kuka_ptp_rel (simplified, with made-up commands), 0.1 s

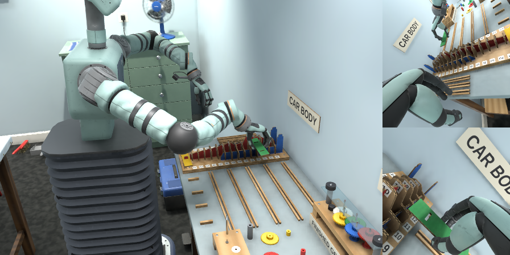R joints 57 45 -61 95 47 -71 84, 580 -133 84, 14 3 -99, 98 11 14, 27, tips 13 19 104, 17 59 105, 3 59 105. L joints 52 78 -59 129 78 -53 38, 408 192 137, 0 0 -100, -70 71 0, 30, tips 12 -18 105, 18 -60 106, 4 -61 105. Torso joints 285. Base. Camera 265 -1309 751, 5 90 -43, 100 -8 -5

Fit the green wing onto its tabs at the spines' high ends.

R: PTP_REL {A1 2.13, A2 -3.71, A3 -0.16, A4 -4.73, A5 -0.26, A6 0.21, A7 -0.98}
R: GRIP(12.5)
L: GRIP(30.0)
